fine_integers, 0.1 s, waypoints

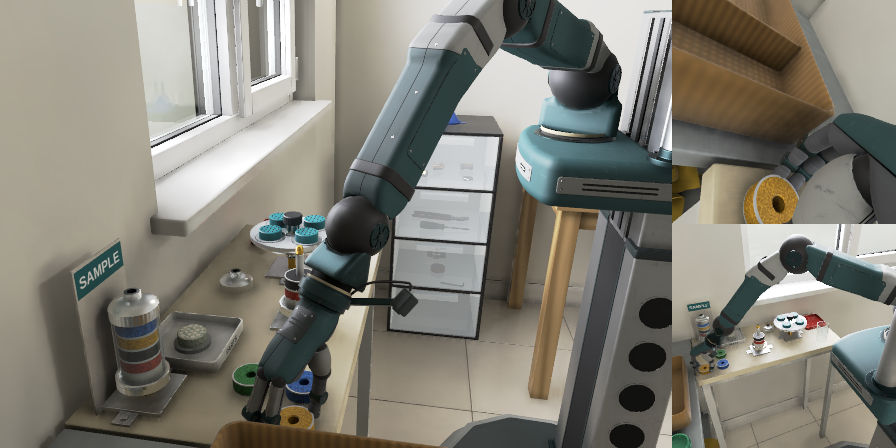R 432 578 839, 0 0 -100, 56 83 0, 42, tips 15 18 124, 21 74 125, 4 75 125. Base. Camera 281 1068 1281, 19 -91 -36, -98 -21 1
43152,57756,83858,-9220,-30010,25,4153,1525,1825,12419,2144,7423,12534,395,7533,12529,0,0,0

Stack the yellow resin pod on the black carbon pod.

43162,57765,83913,-9295,-30040,10,2705,1610,3054,12171,2029,6431,12334,399,6942,12401,15,0,-1
